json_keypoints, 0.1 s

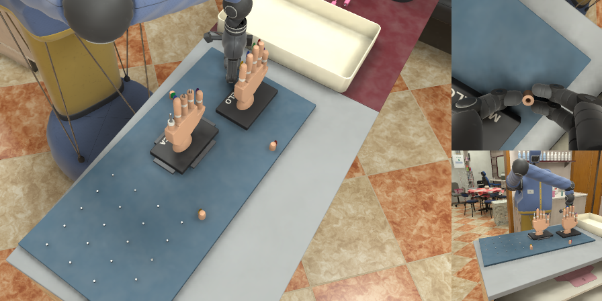R 547 233 18, 1 1 -100, -74 67 0, 13, tips 0 -18 159, 15 18 160, -15 18 161. Camera 1225 -416 1101, -37 36 -85, 63 78 6
{"arm": {"points": [545.7, 232.2, 137.6, 558.9, 221.9, 17.6, 534.1, 244.3, 17.6], "thumb": [0.0, -18.3, 159.0], "index": [15.2, 17.5, 160.2], "middle": [-15.2, 17.8, 160.5]}}

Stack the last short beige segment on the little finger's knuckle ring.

{"arm": {"points": [545.5, 232.1, 137.1, 555.9, 224.5, 17.2, 536.9, 241.6, 17.1], "thumb": [0.0, -15.0, 158.9], "index": [15.2, 12.6, 160.2], "middle": [-15.2, 12.2, 160.4]}}
